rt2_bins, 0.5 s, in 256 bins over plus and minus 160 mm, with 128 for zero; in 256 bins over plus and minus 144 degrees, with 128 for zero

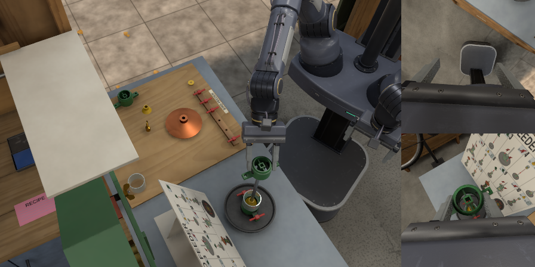R 659 -36 321, 50 40 -77, 62 -78 0, 57. L 413 162 301, 0 0 -100, 0 -100 0, 110. Base. Camera 1156 147 1306, -41 -33 -85, -62 78 0

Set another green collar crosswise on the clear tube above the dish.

0 128 128 97 128 128 128 147 128 128 128 128 128 128 0 128 128 128
